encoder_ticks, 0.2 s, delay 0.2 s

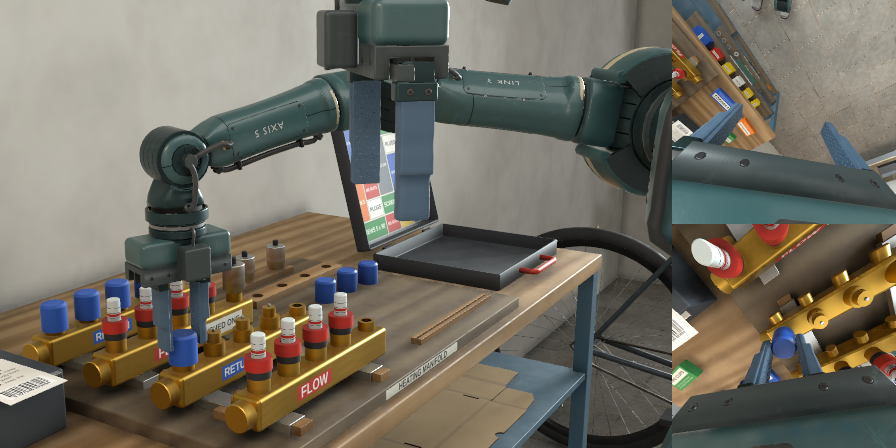R joints 99 14 -123 42 -61 77 86, 632 -189 108, 0 0 -100, -89 -45 0, 33. L joints 134 33 -119 74 -55 98 -146, 504 230 362, 0 0 -100, 0 100 0, 110. Torso joints 420. Base. Camera 660 817 480, -20 -95 -24, -98 20 0
3174,2202,653,2523,1356,2928,3022,33,3572,2423,695,2890,1420,3165,391,110,420,0,0,2048

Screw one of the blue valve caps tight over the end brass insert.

3183,2194,618,2518,1391,2917,3546,25,3571,2422,695,2889,1420,3165,390,110,420,0,0,2048
